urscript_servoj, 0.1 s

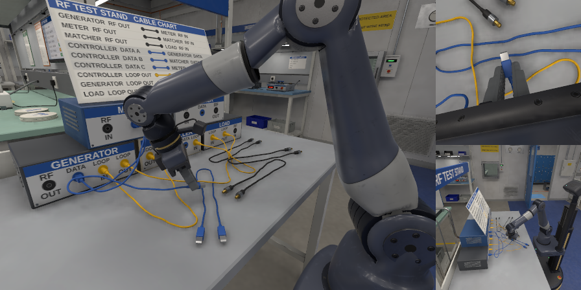R joints -24 33 79 -17 88 152, 453 107 48, -18 -40 -90, -83 55 -8, 14. Torso joints 376. Base. Camera 87 426 319, 63 -71 -33, -74 -67 2
servoj([-0.4253, 0.5759, 1.3782, -0.2945, 1.5356, 2.6611])
rq_move(223)
set_torso([0.376])
set_base([0.000, 0.000, 0.0000])

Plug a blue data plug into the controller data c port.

servoj([-0.4246, 0.5672, 1.3874, -0.3099, 1.5238, 2.6219])
rq_move(239)
set_base([0.000, 0.000, -0.0002])
